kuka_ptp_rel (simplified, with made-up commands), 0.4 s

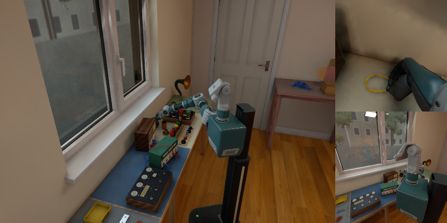R joints 104 100 -129 74 -89 26 -152, 387 -692 1, 17 16 -97, 68 -73 0, 0, tips 18 38 107, 19 50 108, 7 44 69, -10 40 61, -21 39 55. Torso joints 626. Base. Camera 613 1136 1084, -17 -88 -45, -98 20 -1

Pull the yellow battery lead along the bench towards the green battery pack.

PTP_REL {A1 -1.67, A2 6.15, A3 12.51, A4 8.05, A5 -9.90, A6 10.48, A7 6.44}
GRIP(0.3)
SET_thumb({thumb_x -1.5, thumb_y -9.0, thumb_z 6.6})
SET_index({index_x -2.0, index_y 7.3, index_z 7.0})
SET_middle({middle_x 0.1, middle_y 0.2, middle_z -4.6})
SET_ring({ring_x 0.2, ring_y 1.3, ring_z -4.1})
SET_little({little_x -0.9, little_y 0.5, little_z -2.4})
